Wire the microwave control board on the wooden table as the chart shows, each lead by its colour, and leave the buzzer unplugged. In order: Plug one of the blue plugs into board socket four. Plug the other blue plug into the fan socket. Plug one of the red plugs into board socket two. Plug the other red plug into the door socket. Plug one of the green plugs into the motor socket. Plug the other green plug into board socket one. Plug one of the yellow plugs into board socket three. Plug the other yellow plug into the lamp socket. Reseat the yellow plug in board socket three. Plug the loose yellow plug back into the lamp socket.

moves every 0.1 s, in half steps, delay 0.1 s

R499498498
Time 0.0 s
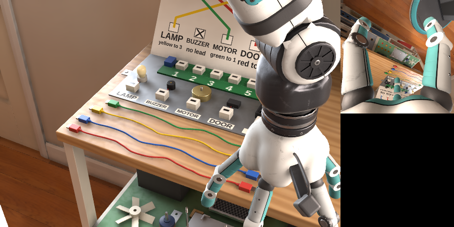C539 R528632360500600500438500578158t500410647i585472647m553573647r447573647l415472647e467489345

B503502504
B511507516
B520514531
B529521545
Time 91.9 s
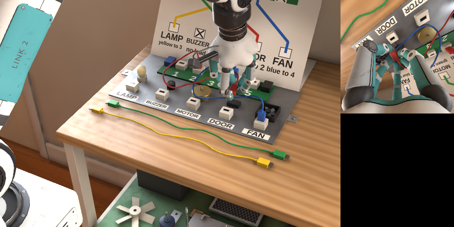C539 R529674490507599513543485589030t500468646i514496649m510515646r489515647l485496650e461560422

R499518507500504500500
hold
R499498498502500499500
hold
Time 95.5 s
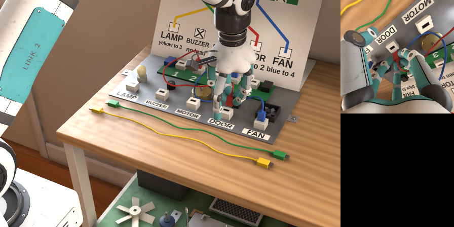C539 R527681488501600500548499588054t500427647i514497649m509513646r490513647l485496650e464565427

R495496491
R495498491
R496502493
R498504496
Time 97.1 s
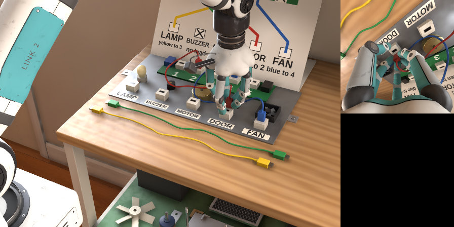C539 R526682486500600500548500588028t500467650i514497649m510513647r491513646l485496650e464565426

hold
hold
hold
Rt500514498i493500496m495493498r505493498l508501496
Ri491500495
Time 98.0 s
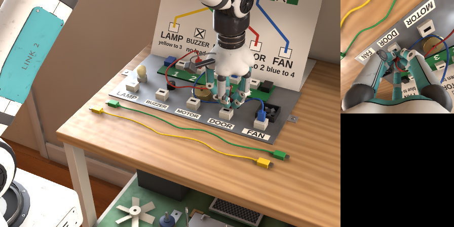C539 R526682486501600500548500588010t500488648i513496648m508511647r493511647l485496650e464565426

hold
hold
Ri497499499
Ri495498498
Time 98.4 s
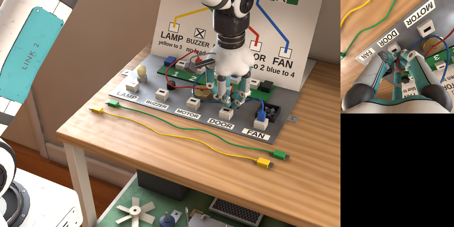C539 R526682486501600500548500588009t500491647i512498648m507513648r492513648l484497650e463565426

Ri493497496
Ri489496495
R499498498i487495494
R500490500i485495492
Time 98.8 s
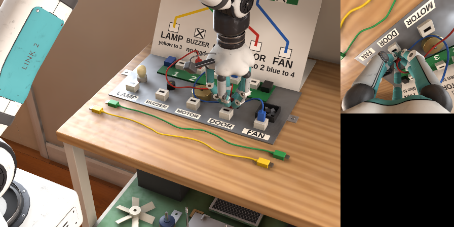C539 R526682486501600500548500588010t500491647i513498648m507513648r493513648l485497649e463565426

R501482502
R502476499
R498474496502500499500
R489482483505500497500
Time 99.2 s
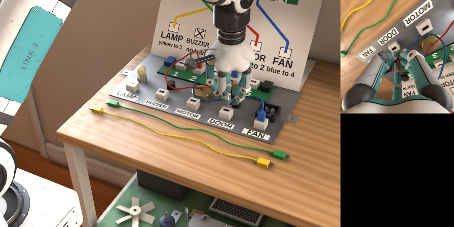C539 R526679487500600500548500588010t500491647i512497647m507513648r493513648l484497649e463564426

R483492471509500495500
R488496477507500496500
hold
hold
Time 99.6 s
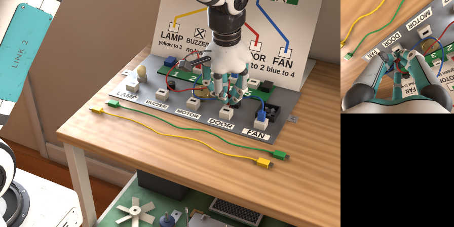C539 R524676483503600505548495588010t500491647i512497647m507513648r493513648l484497649e459559421

hold
hold
R499502498502500499500
R499508498
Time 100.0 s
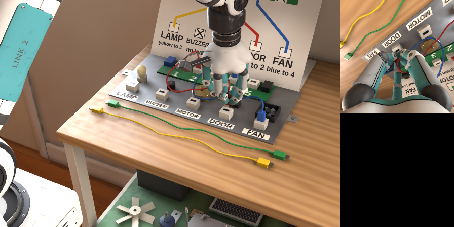C539 R524677483503600504548495588010t500491647i512497647m507513648r493513648l484497649e459559421

R499508498
R500508500
R500508500
R499508498
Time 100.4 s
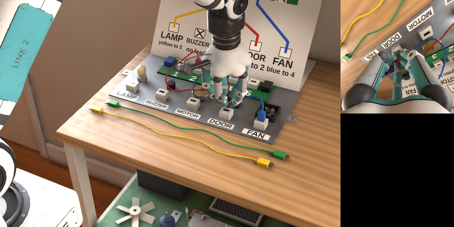C539 R524679483503600505548494588010t500491647i512497647m507513648r493513648l484497649e460559422

R499508498
R498510496
R498510496i497500499
Ri495500499
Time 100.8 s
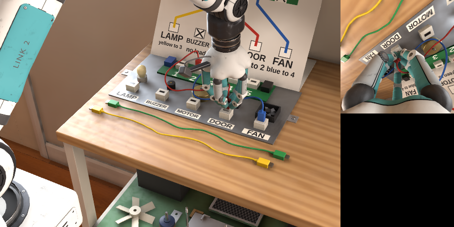C539 R524680483504600505548493588009t500491647i512497647m507513648r493513648l485497649e460560422

Ri493500498
Ri490499497
Ri487498495
R498510496i486497494
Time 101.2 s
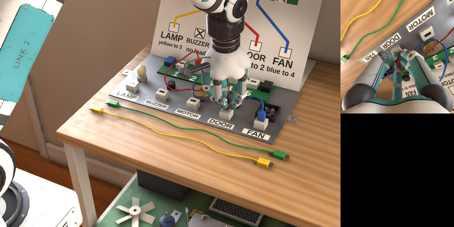C539 R524680483503600505548494588009t500492647i512498648m507513648r493513648l485497649e460560422

R497514495
R498518492
R499520494
R499520494
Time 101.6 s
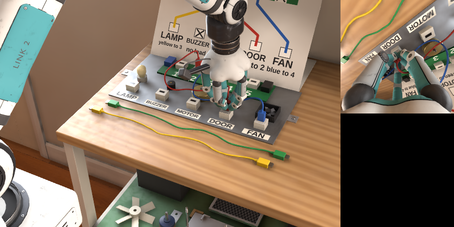C539 R523681483504600506548493588009t500492647i512498648m507513648r493513648l485498649e461560422

hold
hold
R498502496
R499494498
R499492498
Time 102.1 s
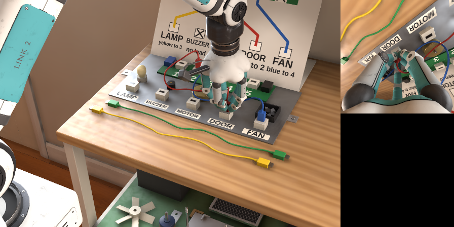C539 R523682483503600505548494588010t500492647i512498648m507513649r493513648l484498649e461560422

hold
hold
Rt500491499i503499500m504506500r496506500l495493500
Rt500491500i505498500l496491500
Rt500491499i507498500l496489500
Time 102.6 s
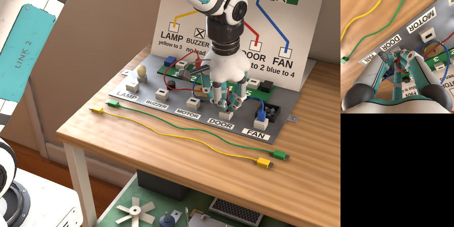C539 R523682483503600505548494588011t500491647i512498649m507514649r493514648l484497649e461560422

Rt500490499m504506501r496505501l495495500
Rt500490499i501499500m503502500r497502500l500503498
R500500500t500487500i499499499m503501499r498501499l502506497
Rt500489502r498500499l503506498
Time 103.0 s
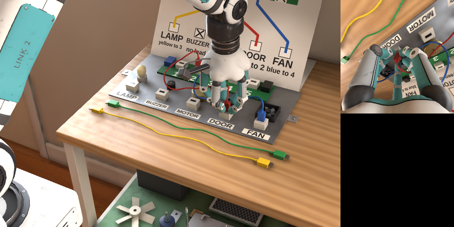C539 R523681483503600505548494588029t500478645i518496648m512520649r488520649l479488649e460560422

Rt500493501i500499499m502500499r499500499
Rr499500499
Rr499500499
Ri500500499
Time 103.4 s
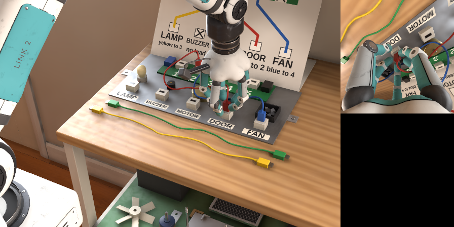C539 R523681483503600505548494588037t500468646i517495647m514519647r486519647l482494647e461560422

hold
R499494498
R499474498500502500500
R496452500502506499500
R478438505504522498500
R454434507504540500500
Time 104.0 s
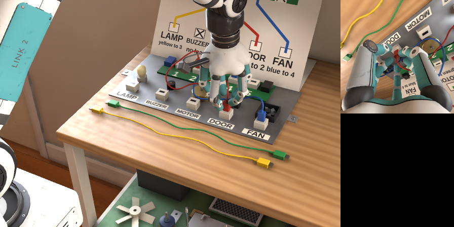C539 R523676483504600506550493586038t500468646i517495646m514519647r486519647l482494647e459558421

R429450514501554502500
R412470520496564504500
R408486522494568505500
R409494519496570504500
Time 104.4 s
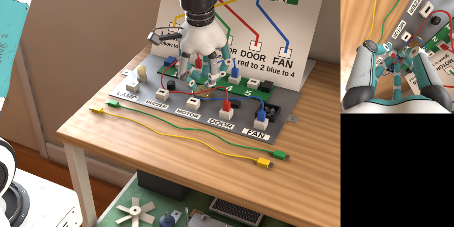C539 R506665487505600503583494556038t500468646i517495646m514519647r486519647l482494647e446551417

R412496517500570504500
R413498519500568504500
R413498519500568504500
R411500518502570504500
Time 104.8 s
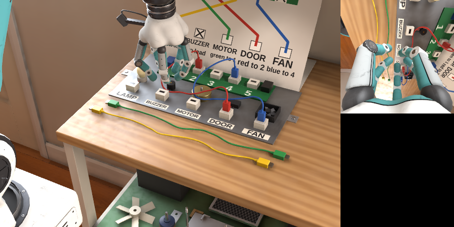C539 R486664492503600500600497506038t500468646i517495646m514519647r486519647l482494647e439548417

R409504519501570502500
R409512519501566502500
R421522517502554504500
R440530510502542504500
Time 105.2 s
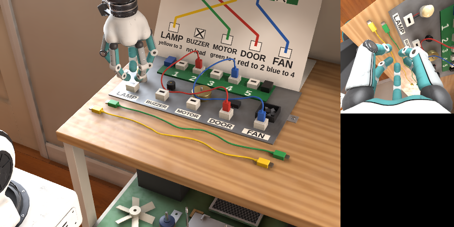C539 R468666495502600499592498462038t500468646i517495646m514519647r486519647l482494647e434548417

R464536505501530502500
R483536502501520502500
R495522498501510502500
hold
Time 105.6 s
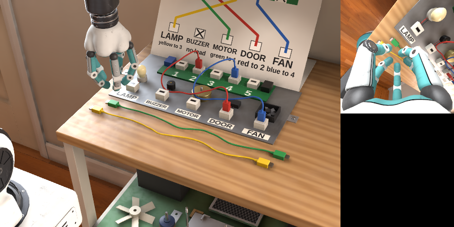C539 R459674497501600499580499440038t500468646i517495646m514519647r486519647l482494647e432549421

R501498497
hold
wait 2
R503498496
hold
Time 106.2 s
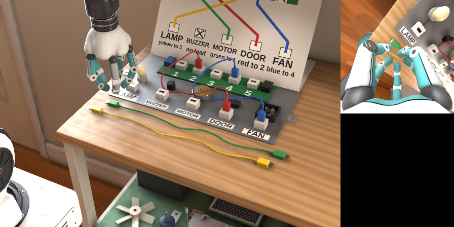C539 R459675497500600499579499439038t500468646i517495646m514519647r486519647l482494647e432549422

hold
hold
Ri499500500l502501500
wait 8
R504524500500484500500
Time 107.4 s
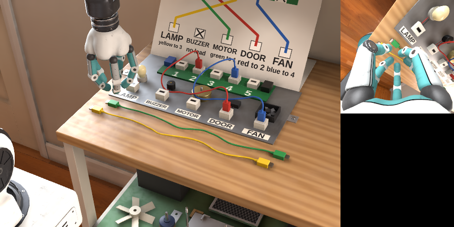C539 R459675497500600499579499439038t500468646i516495646m514519647r486519647l484495647e432549422

R505548502500470500500
R504550500500478500500
R503538496
R500526496
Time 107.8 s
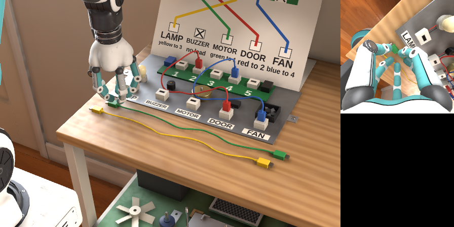C539 R460684498500600499587499451038t500468646i516495646m514519647r486519647l484495647e434552427

R499518498
R499512498
R501510497
R501508497
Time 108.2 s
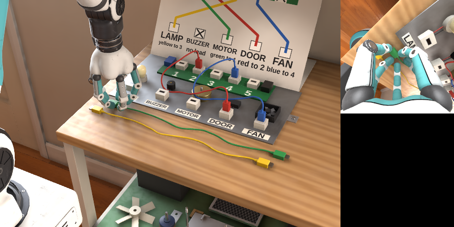C539 R460688498500600499587499451038t500467646i516495646m514519647r486519647l484495647e435554429

R501506497
R501506497t500501500
R501504497t500502500
Rt500503500
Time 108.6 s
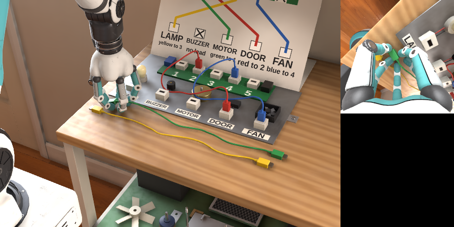C539 R460689498500600499587500451038t500467646i516495646m514519647r486519647l484495647e436555430

Rt500503500m501501499
Rm501502499
Ri496501500m497497500r503497500l504501500
Rt500499501
Rt500498501m498497501l504500500
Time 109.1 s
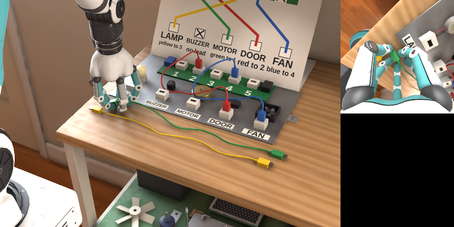C539 R459689498500600499587500451036t500470646i516495646m514520646r486519647l485496647e436555430

Rt500496501i496501500m498497500r502497500l505500500
Rt500495500l505499500
Rt500496499
Rt500499499i496501500l503499500
